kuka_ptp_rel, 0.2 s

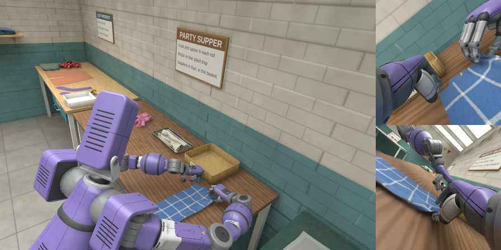R joints 91 45 -63 56 141 -63 -93, 622 -202 27, 20 49 -85, 22 82 52, 27, tips 15 26 124, 21 69 125, 4 66 125, -12 65 122. L joints 97 13 -75 76 25 -47 50, 677 -80 29, 31 -15 -94, -85 40 -34, 0, tips 21 -44 80, 17 -48 125, 6 -44 75, -10 -40 66. Torso joints 342. Base. Camera -230 -598 937, 72 51 -46, 60 -79 7

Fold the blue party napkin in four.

R: PTP_REL {A1 0.07, A2 0.16, A3 -0.09, A4 0.14, A5 -0.18, A6 -0.01, A7 0.15}
R: GRIP(28.1)
R: SET_thumb({thumb_x -0.1, thumb_y 1.2, thumb_z -0.1})
R: SET_index({index_x 0.3, index_y -1.1, index_z 0.1})
R: SET_ring({ring_x -0.5, ring_y 2.0, ring_z -0.1})
L: PTP_REL {A1 0.38, A2 0.67, A3 0.37, A4 1.77, A5 0.41, A6 -1.34, A7 0.00}
